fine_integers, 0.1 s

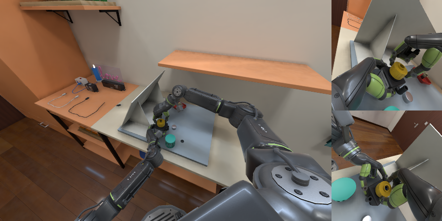R 522 -200 105, 0 -1 -100, 32 95 -1, 24, tips 14 20 124, 16 74 126, 7 44 68, -10 40 60, -21 40 54. L 508 -187 56, 47 -77 -42, -85 -52 0, 60, tips 15 -10 124, 24 -86 125, 6 -85 126, -10 -43 56, -22 -42 51. Base. Head -25 42. Camera 99 -38 607, 67 -31 -67, -42 -91 0
52210,-20025,10539,5132,30993,-128,2401,1400,1961,12429,1567,7370,12557,654,4354,6816,-984,3985,6023,-2085,3993,5427,50760,-18676,5560,19911,-11078,12671,6038,1530,-1049,12445,2420,-8634,12527,602,-8539,12557,-1031,-4305,5595,-2221,-4170,5062,0,0,0,-4317,7364

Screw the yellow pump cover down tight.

52085,-20034,10501,10960,29470,-113,901,1734,4259,11920,1833,4902,11927,654,4354,6516,-984,4085,5723,-2085,3993,5227,50804,-18611,5558,19926,-11032,12661,4564,2000,-5676,11047,2233,-6133,12212,558,-6075,11928,-1064,-4251,5572,-2188,-4168,5053,-11,-2,0,-4308,7363
